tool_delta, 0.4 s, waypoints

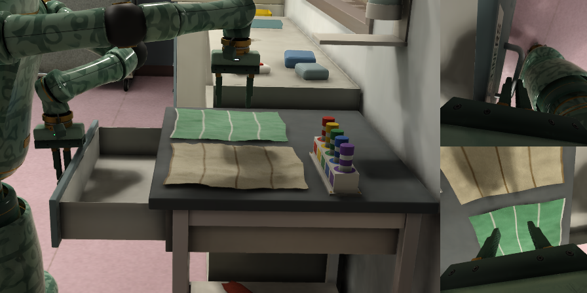R 44 387 1492, 0 100 1, -100 0 -4, 58. L -357 567 1450, 5 100 -1, -100 5 -4, 10. Base. Camera 1258, 1 32 95, 100 -3 0

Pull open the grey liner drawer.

R500500500 L501503499499500500490 B500500500
